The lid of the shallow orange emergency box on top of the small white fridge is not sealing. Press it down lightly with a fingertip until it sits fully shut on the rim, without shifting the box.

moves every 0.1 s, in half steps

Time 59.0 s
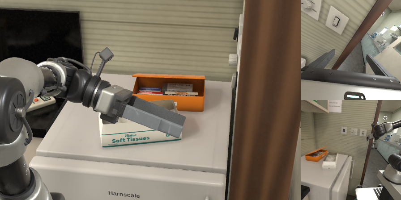C530 R511649467592530476489460409128e435598402

R500500500500500500460
R500502512500498500460
R500506533500496502460
R500500500500500500460
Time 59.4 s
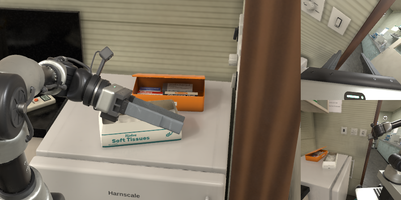C530 R511650470593530477490460409067e435597404

R500498488500502500460
R500496480500502500460
R500500498500500500463
hold
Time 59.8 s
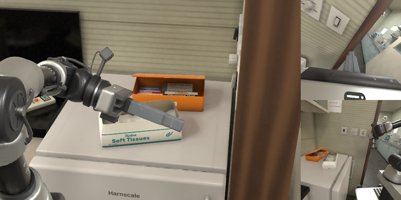C530 R511649467592530476489460409000e435598402

hold
R500500500e510500498
Re524502498
Re536502496
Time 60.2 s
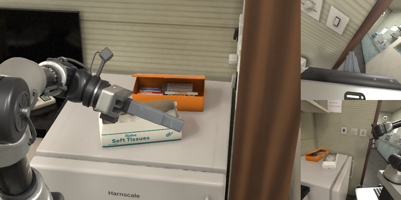C530 R511649467592530476489460409000e436598402

Re542504497
Re544504496
Re540504499
hold
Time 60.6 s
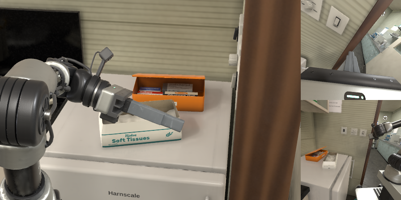C530 R511649467592530476489460409000e444599401

hold
hold
R501502520500498500500
R502506544500494502500
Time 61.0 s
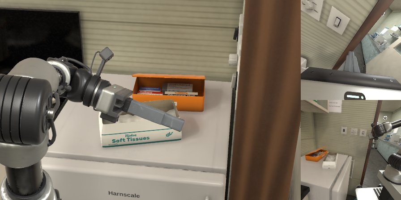C530 R511649469593530477490460409000e445598402

R501512577503490506500
R501516597504488510500
R500520616504484511500
R500522628504482511500
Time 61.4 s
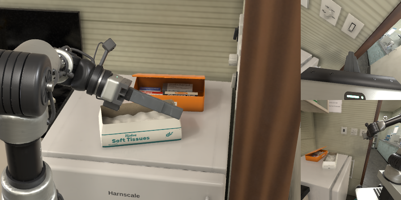C530 R511652487592536485499462408000e443594415

R501522632506478513500
R501524636507476515500
R501524634507474515500
R499524636507472515500
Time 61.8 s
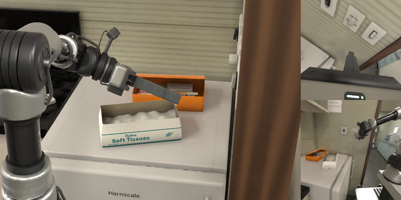C530 R511657512590544499515466407000e440592430

R499524634507472517500
R499522634507472517500
R497524635507472517500
R497524636507470517500
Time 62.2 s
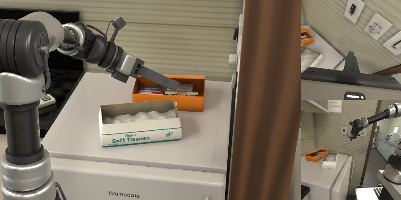C530 R511661536584553515534472410000e437592443

R497524635507470519500
R497524635507470519500
R497524635507472517500
R497526635507472517500
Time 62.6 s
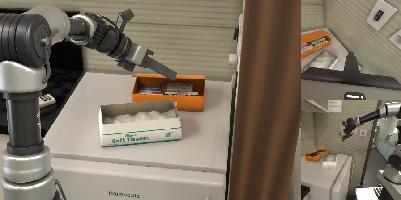C530 R510666560573561530551480417000e435595457

R495526635507472517500
R497526633509472517500
R495526633509474515500
R496528631507476515500
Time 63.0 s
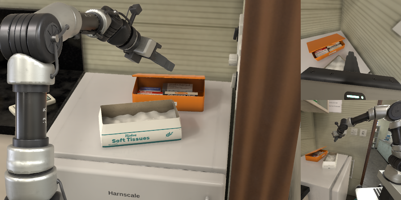C530 R510671585561566544566489425000e437600472

R496528631507476515500
R498530630506478513500
R498532628506480513500
R495536625506482511500
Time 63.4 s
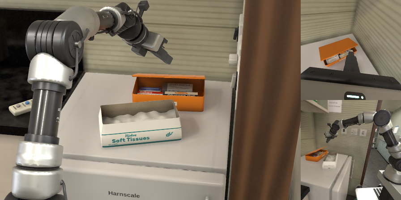C530 R509676608549569553575497434000e445609487

R499538612e536574581
R499536598503492504500e523578575
R499532577
R500526557
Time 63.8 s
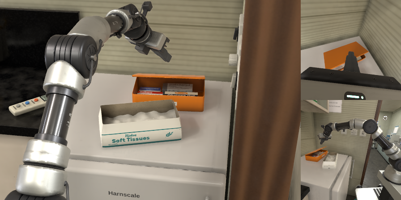C530 R509683625545570555578499437000e451623501

R502516532
R500508514502500500500
hold
hold
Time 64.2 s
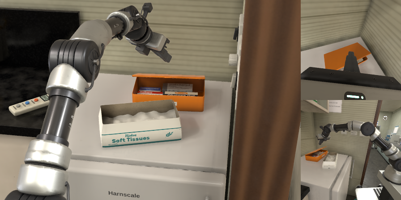C530 R509685628545570556578500437000e451628504

hold
R504514499
R508528497
R511544496
R510550496
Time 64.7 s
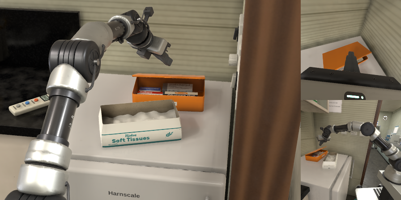C530 R510689627545569556578500437000e452628505

R507556495
R503556495
R500556490
R499554484
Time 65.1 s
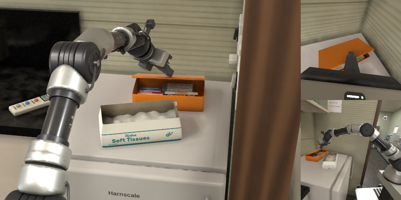C530 R511699626545570556578500437000e451629506

R499554482
R500554486
R498552490
R497546494
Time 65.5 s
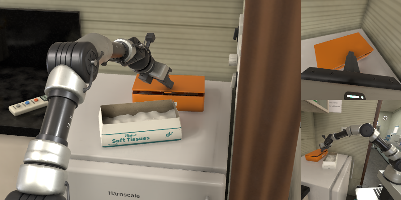C530 R511709624545569556578500437000e450630506

R497540496
R499540496
R497550494
R497558492
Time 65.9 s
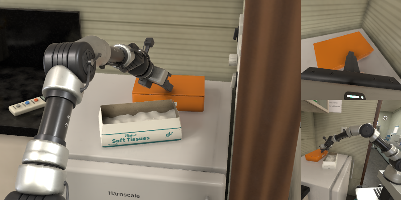C530 R511710624546567558578501438000e448630507

R497560492
hold
R501560492
hold
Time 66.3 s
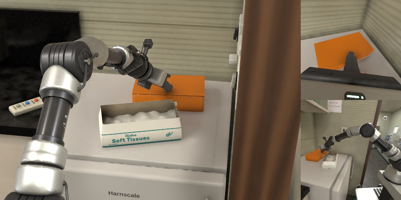C530 R510710624546566560578501438000e447630507

hold
R501532496
R504502497
R504458499
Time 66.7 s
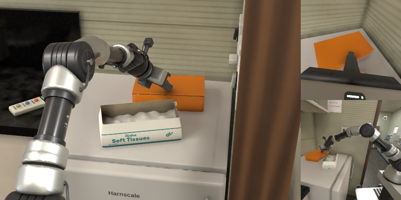C530 R510710624546567558578500438000e448630507

R501416496494500503540
R485382482498500502540
R468390459498500502540
R451412440498500500540e460422434
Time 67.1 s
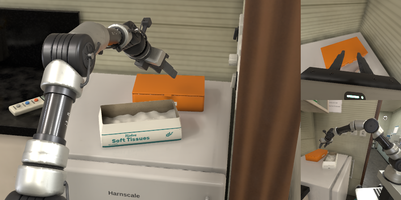C530 R507691619545570556578500437061e449622500

R440432425500500500540
R443456429500500500540
R455474439500500500537
R473488464
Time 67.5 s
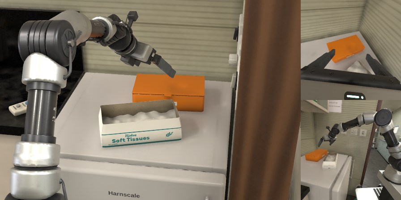C530 R498683607545569557578500438128e441609487

R487496484
hold
hold
hold
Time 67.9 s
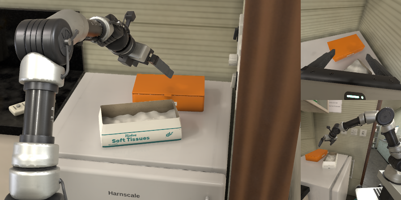C530 R497683606545569556578500438128e440608485

hold
hold
hold
hold
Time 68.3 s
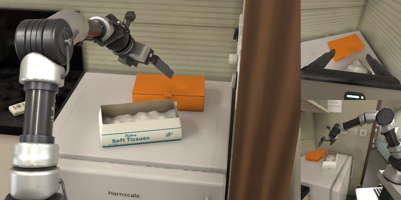C530 R497683606545569556578500438128e440608486

done
